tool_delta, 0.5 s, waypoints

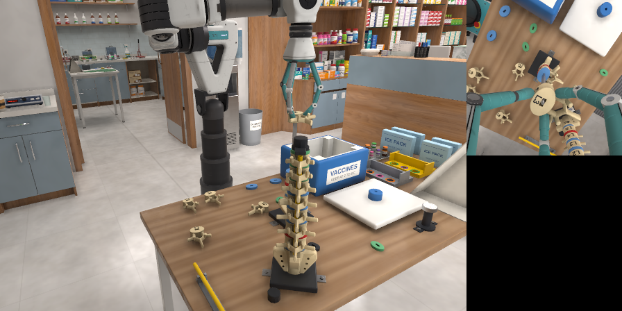R 173 221 880, -1 100 -2, 48 -1 -88, 35, tips 0 -24 199, 20 13 199, -21 12 199. Base. Camera 566, -1 36 93, 100 3 0

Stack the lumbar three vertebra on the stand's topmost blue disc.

R502498588466500501485t500504499i494496498m505498499 B500500500
